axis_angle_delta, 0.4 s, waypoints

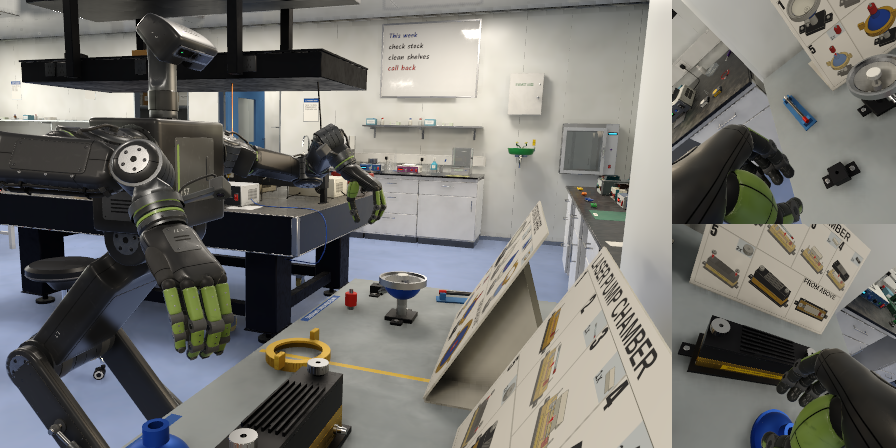R 413 -523 138, 0 1 -100, 87 -49 0, 42, tips 15 19 125, 21 75 126, 4 75 125, -12 76 122, -27 77 110. L 438 235 182, 0 0 -100, -100 1 0, 21, tips 15 -29 124, 21 -65 125, 4 -65 125, -13 -66 121, -28 -68 109. Base. Camera 735 -1071 379, -27 95 -16, 96 28 2

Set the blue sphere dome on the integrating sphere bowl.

right position: -1.9 -6.6 -3.0; rotation: -0.06 -0.05 -1.00 5.1; gripper: 4.2; thumb: 0.0 0.0 0.0; index: 0.0 0.0 0.0; middle: 0.0 0.0 0.0; ring: 0.0 0.0 0.0; little: 0.0 0.0 0.0
left position: 0.0 0.0 0.0; rotation: -0.88 0.13 0.45 0.4; gripper: 2.2; thumb: 0.0 0.0 0.0; index: 0.0 -0.1 0.0; middle: 0.0 0.0 0.0; ring: 0.0 0.0 0.0; little: 0.0 0.0 0.0
base: 0.0 0.0 0.0
